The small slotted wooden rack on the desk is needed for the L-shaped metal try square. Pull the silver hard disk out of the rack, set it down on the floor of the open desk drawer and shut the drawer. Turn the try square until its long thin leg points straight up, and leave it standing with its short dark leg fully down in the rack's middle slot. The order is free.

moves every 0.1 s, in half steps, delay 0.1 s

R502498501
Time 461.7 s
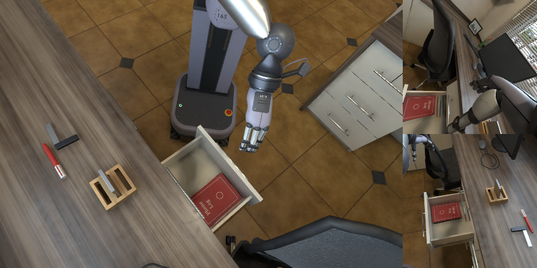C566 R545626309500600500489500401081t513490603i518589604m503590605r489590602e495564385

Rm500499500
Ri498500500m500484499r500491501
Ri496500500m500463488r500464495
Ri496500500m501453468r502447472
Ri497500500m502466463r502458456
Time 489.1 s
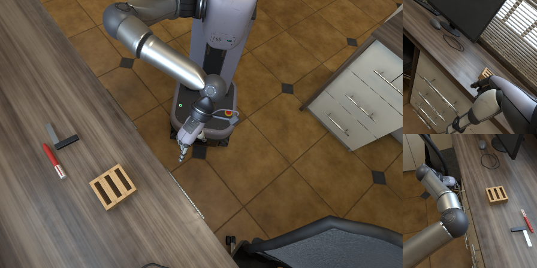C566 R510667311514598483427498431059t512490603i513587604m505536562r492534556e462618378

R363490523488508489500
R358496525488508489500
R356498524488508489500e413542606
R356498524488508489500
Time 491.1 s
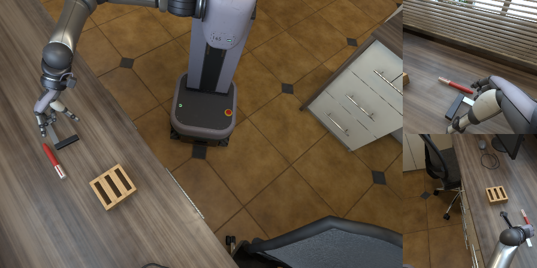C566 R414671325531583453417499444059t512490603i513587604m505536562r492534556e430639434

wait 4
R503498499
hold
hold
R505512485
R510524471501500498500
R511538465
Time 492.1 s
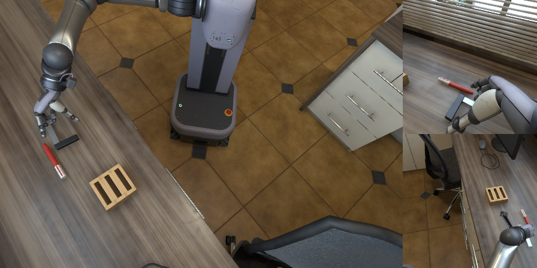C566 R414671324531582453417499444059t512490603i513587604m505536562r492534556e430638434

R508546471
R505546482
R504540491
R504532497
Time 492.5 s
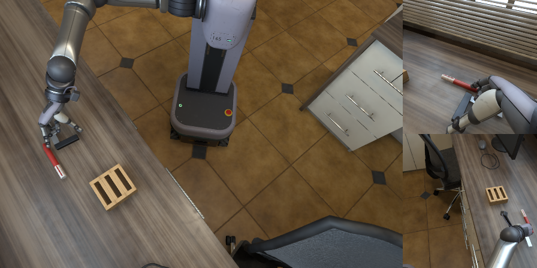C566 R415679320532582453417500444059t512490603i513587604m505536562r492534556e430637429

R503522499
R502516501
R502512501
hold
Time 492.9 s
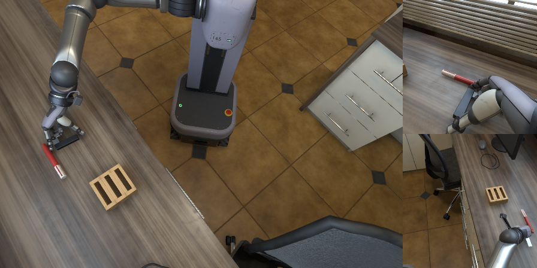C566 R415683320532582453417500444059t512490603i513587604m505536562r492534556e430638428

hold
hold
hold
R500498500502500501500t500508501i500491501
R499498502t500511501i500488501
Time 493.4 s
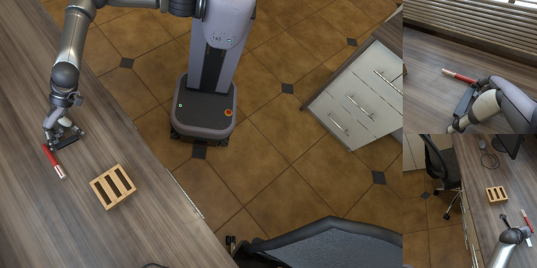C566 R416684320532582453417500444059t512490603i513587605m505536562r492534556e430638428

R497498501t500513501i500492501
Rt500503501i500501500
R498498499t500514502i500490502m500500498r500500498
Rt501526501i502473501m500500497
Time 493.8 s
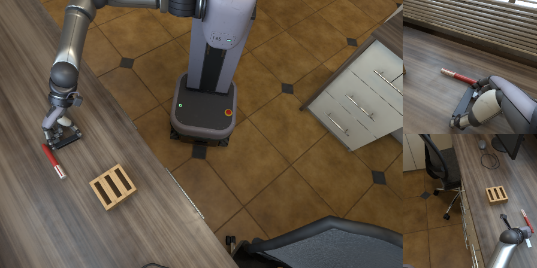C566 R415684320532583454417500444047t513499605i513580606m505536562r492534555e430638428

Rt501532499i502467499r500500497
R501498498t501532498i502468498m500500497
Rr500500498
Rm500500497r500500498
Rr500500498
hold
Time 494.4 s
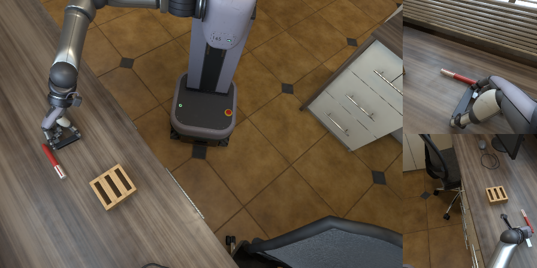C566 R415683319532583454417501444044t512500605i513577607m505536557r492534551e430637427

Rm500500498r500500498
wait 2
R502484501t502532498m500501498r500501498
R504470500501498503500
R512458495502494510500
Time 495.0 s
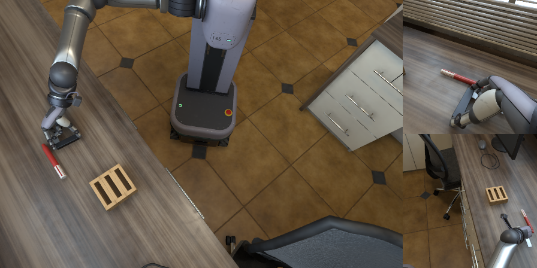C566 R415683319532583454417501444044t512500605i513577607m505537553r492535548e430637427

R522456491504488518500
R533458483506482528500r500501499
R541464480508476533500
R547472477511474537500
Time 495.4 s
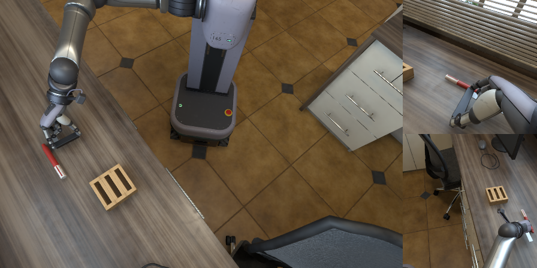C566 R418676318526587458422494438044t512500605i513577607m505537553r492536547e430636427

R553478475512472539500
R556482472512474539500e505490467
R559486472512472539500e507490463
R561488472512472539500e508492462
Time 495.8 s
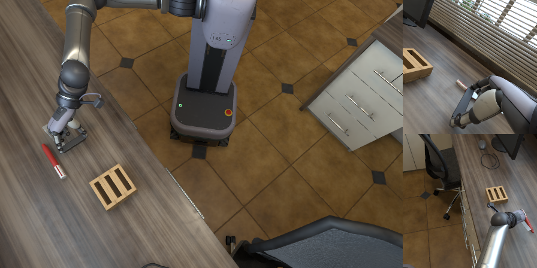C566 R425673314512594467435482426044t512500605i513577607m505537553r492536546e431634422

R561490472512472539500
R561492472511472541500
R562490471509472540500
R561492472510474538500
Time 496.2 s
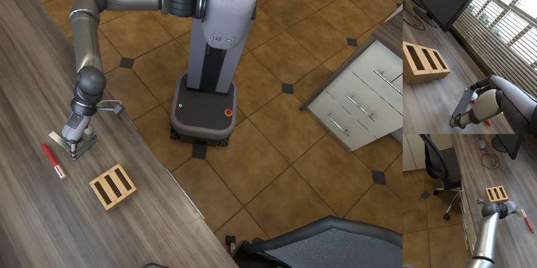C566 R434672309495596474452475416044t512500605i513577607m505537553r492536546e432632416

R561492472510472538500
R563494473512474539500
R561494472512472539500
R564496472512472539500
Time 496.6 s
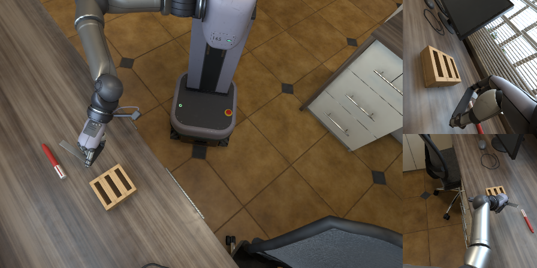C566 R444671305478595477472472408044t513500605i513577607m505537553r492536546e435629409

R564500472512472539500
R564502472511472541500
R563504473511472541500
R563504473510474538500
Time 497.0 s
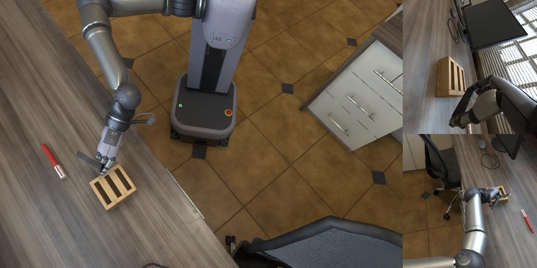C566 R453671300460589479493474404044t513500606i513577607m505537553r492536546e439626400

R563504473510472538500
R564506472510472538500e539490450
R563506473512472539500e540492451
R563508473512474539500e541494454
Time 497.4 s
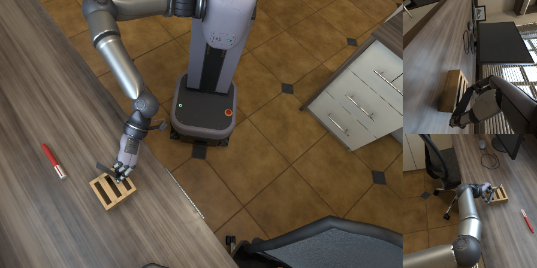C566 R462672295445580476513480403044t513500606i513577607m505537553r492536546e445623392

R562510475510474538500e543494454
R559520476509474536500e542500456
R554528478508476533500
R545536482506480528500
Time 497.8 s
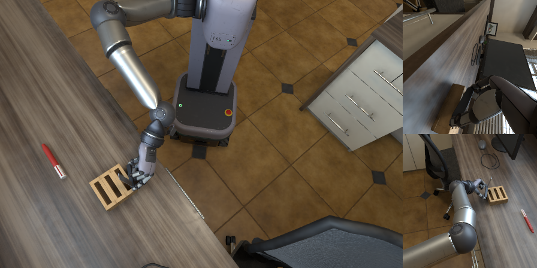C566 R471675291433569472530491405044t513500606i513577607m505537553r492536546e452623385

R538538486507484521500
R527538491505490516500
R520526492504492511500
hold
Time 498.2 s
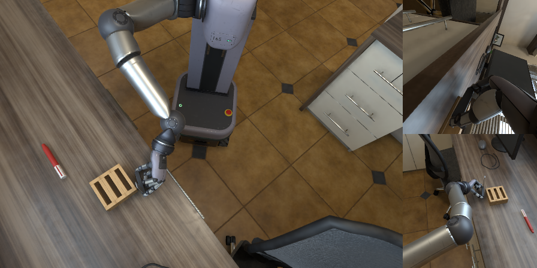C566 R477681288427561468539499408044t513500606i513577607m505537553r492536546e457624379

R507504499
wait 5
R501496503
R500496504
hold
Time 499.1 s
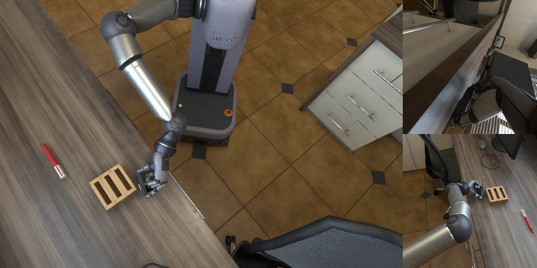C566 R478682287427560467541500409044t513500606i513577607m505537553r492536546e459625378

hold
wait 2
R502500501
R502502501
R502506501
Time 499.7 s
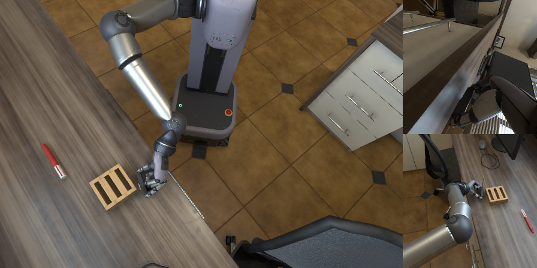C566 R478682288427560467541500409044t513500606i513577607m505537553r492536546e458625378

R503506499500502500500
R504508500
R504508500
R504506502
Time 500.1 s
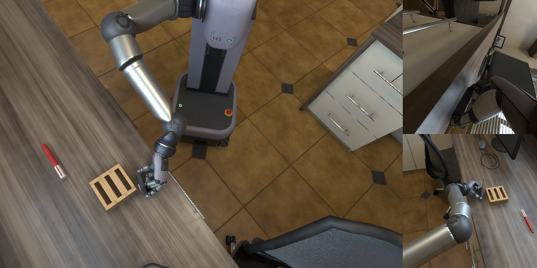C566 R477683287427560468540500408044t513500606i513577607m505537553r492536546e459625378

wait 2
Rt502524500i501476500
Rt500508501i500492501
Rt500499500i500501500
R502500501t500498500i500501500
Rt501497500i501502500
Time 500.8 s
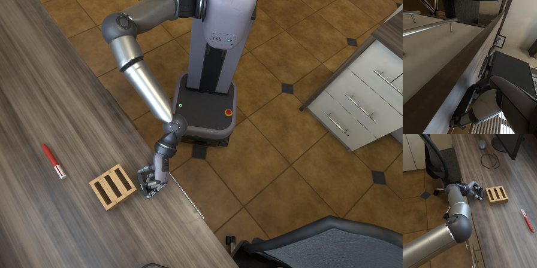C566 R478684288427560468540500408048t512498605i512580607m505537553r492536546e459626378

Rt501497500i501501500
hold
Rt500498500i500501500
Rt500499500i500501500
hold
Ri500501500
hold
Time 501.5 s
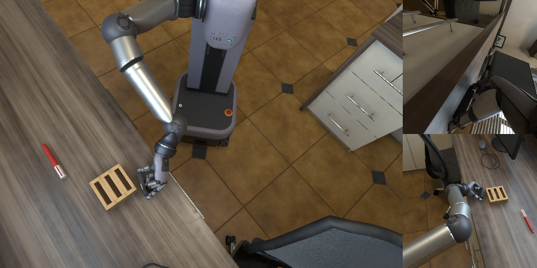C566 R478684287427560468540500408053t512494605i513582606m505537553r492536546e459626378

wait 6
R504496502
R513486506
R521474511
R529464513498504495500t500498499i500503499m500499503r500499503
R530458511495510488500t500496499i500505499m500500505r500499504
R524458505490516479500t500496499i500505498m500500506r500500505e499496502
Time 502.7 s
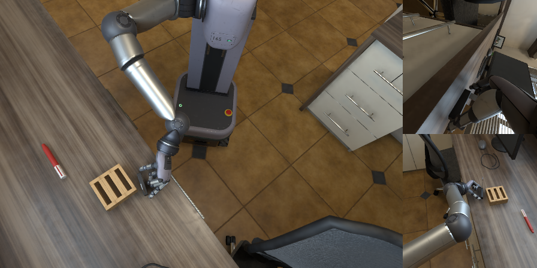C566 R480681289427560468540499408053t513494605i513582606m505537553r492536547e459624378

R518462500489520472500t500497499i500505498m500500505r500499505
R508466497488522467500m500500504r500499504
R504468496487524464500m500500503r500499503
R503468495486526462500t500499500
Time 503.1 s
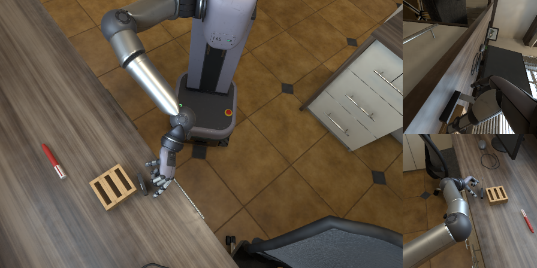C566 R483676289433568472529490405059t513490603i513588604m505537560r492534553e459623378

R504468493484526461500r500500501
R501470494484526461500
R501470494483526462500
R499472493485526463500
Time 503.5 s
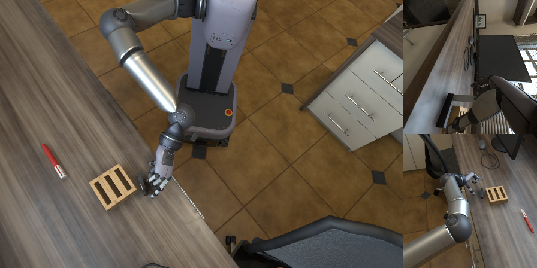C566 R484671288445580474512477403061t512489603i513588604m505537562r492534555e458623379

R501470494486526462500
R501472494486526462500
R501470494484528461500
R500472496484528461500e495508502
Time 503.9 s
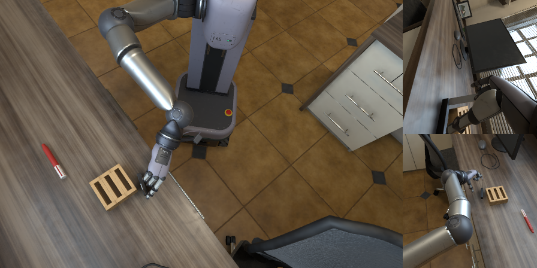C566 R484667287460588474491468405061t512489603i513588604m505537562r492534555e458623379

R500472496483528462500e495508502
R500472496483526462500e495508502
R500472496485526463500e495508502
R500474496486526462500e494508504
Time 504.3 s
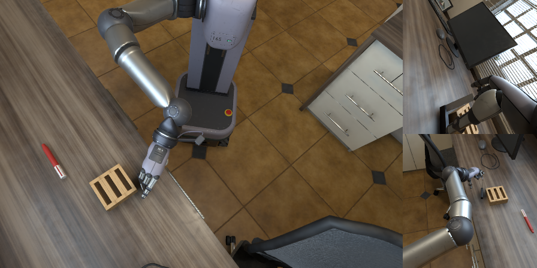C566 R485663286475593471469464412061t512489603i513588604m505537562r492534555e457624380

R500474496486526462500e494508504
R498478495484526461500e493506505
R496480496484526461500
R493486496484526461500
